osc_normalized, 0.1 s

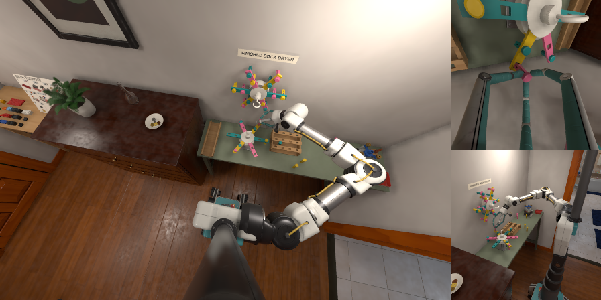R 649 -111 974, 27 49 -83, 40 73 56, 16, tips 0 -11 198, 13 9 199, -13 8 199. Base. Camera 65 3 1850, 35 8 -93, 21 -98 -1

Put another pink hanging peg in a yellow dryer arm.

[-0.001, 0.000, -0.007, 0.000, 0.000, 0.000, 0.99, 0.000, 0.000, 0.000, 0.000, 0.000, 0.000, 0.000, 0.000, 0.000, 0.000, 0.000, 0.000]
